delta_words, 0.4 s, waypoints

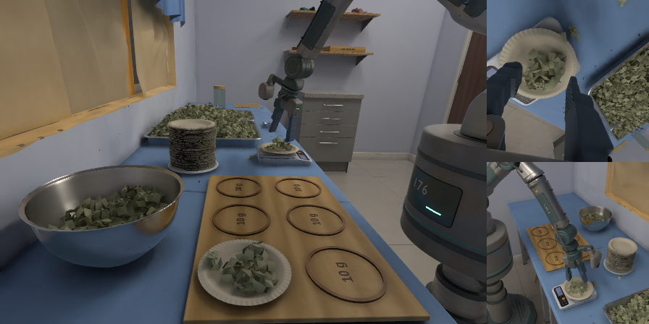R 125 229 1032, -25 93 27, -63 -37 68, 72. Base. Camera 342, 1 33 94, 100 -3 0

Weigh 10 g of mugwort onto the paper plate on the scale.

R up 1 near 1 tipaway 0 B500500500
